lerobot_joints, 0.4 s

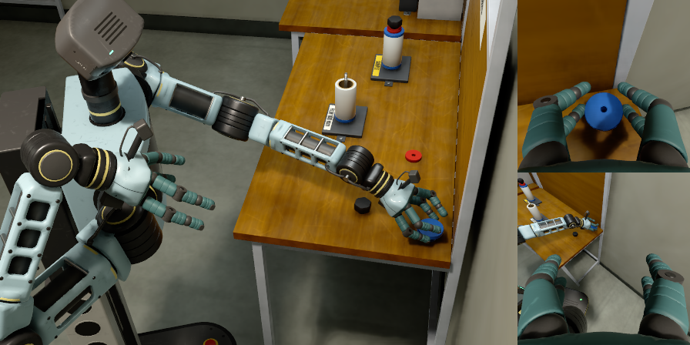R joints 99 136 -9 137 -28 91 -79, 182 -284 447, 77 15 -62, 27 -96 11, 112, tips 19 -66 131, 19 66 131, -19 66 131, -19 -66 131. L joints 57 -4 -60 45 -145 28 -79, 697 -105 46, 69 -51 -52, -59 -81 0, 35, tips 19 26 130, 19 -25 130, -19 -33 131, -19 34 131. Torso joints 699. Base. Camera 220 -1033 1156, 8 73 -68, 98 -17 -7
{"right_j1.pos": 98.7, "right_j2.pos": 136.3, "right_j3.pos": -9.3, "right_j4.pos": 137.3, "right_j5.pos": -28.1, "right_j6.pos": 90.8, "right_j7.pos": -78.8, "right_grip.pos": 100, "right_thumb_x.pos": 18.6, "right_thumb_y.pos": -65.8, "right_thumb_z.pos": 131.2, "right_index_x.pos": 18.6, "right_index_y.pos": 65.7, "right_index_z.pos": 131.2, "right_middle_x.pos": -18.6, "right_middle_y.pos": 65.7, "right_middle_z.pos": 131.2, "right_ring_x.pos": -18.6, "right_ring_y.pos": -65.7, "right_ring_z.pos": 131.2, "left_j1.pos": 56.7, "left_j2.pos": -4.0, "left_j3.pos": -59.8, "left_j4.pos": 45.2, "left_j5.pos": -144.9, "left_j6.pos": 27.8, "left_j7.pos": -78.6, "left_grip.pos": 31, "left_thumb_x.pos": 18.6, "left_thumb_y.pos": 26.1, "left_thumb_z.pos": 130.2, "left_index_x.pos": 18.6, "left_index_y.pos": -25.2, "left_index_z.pos": 130.1, "left_middle_x.pos": -18.6, "left_middle_y.pos": -33.4, "left_middle_z.pos": 131.0, "left_ring_x.pos": -18.6, "left_ring_y.pos": 33.9, "left_ring_z.pos": 131.0, "t1.pos": 698.7, "forward.pos": 0.0, "left.pos": 0.0, "turn_left.pos": 0.0}

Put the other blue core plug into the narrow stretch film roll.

{"right_j1.pos": 98.6, "right_j2.pos": 136.3, "right_j3.pos": -9.1, "right_j4.pos": 137.3, "right_j5.pos": -28.0, "right_j6.pos": 90.9, "right_j7.pos": -78.7, "right_grip.pos": 100, "right_thumb_x.pos": 18.6, "right_thumb_y.pos": -65.8, "right_thumb_z.pos": 131.2, "right_index_x.pos": 18.6, "right_index_y.pos": 65.7, "right_index_z.pos": 131.2, "right_middle_x.pos": -18.6, "right_middle_y.pos": 65.7, "right_middle_z.pos": 131.2, "right_ring_x.pos": -18.6, "right_ring_y.pos": -65.7, "right_ring_z.pos": 131.2, "left_j1.pos": 54.9, "left_j2.pos": 3.2, "left_j3.pos": -58.2, "left_j4.pos": 58.6, "left_j5.pos": -149.1, "left_j6.pos": 34.5, "left_j7.pos": -73.3, "left_grip.pos": 40, "left_thumb_x.pos": 18.6, "left_thumb_y.pos": 31.1, "left_thumb_z.pos": 131.2, "left_index_x.pos": 18.6, "left_index_y.pos": -30.2, "left_index_z.pos": 131.1, "left_middle_x.pos": -18.6, "left_middle_y.pos": -29.0, "left_middle_z.pos": 131.0, "left_ring_x.pos": -18.6, "left_ring_y.pos": 28.7, "left_ring_z.pos": 131.0, "t1.pos": 698.7, "forward.pos": 0.0, "left.pos": 0.1, "turn_left.pos": 0.0}
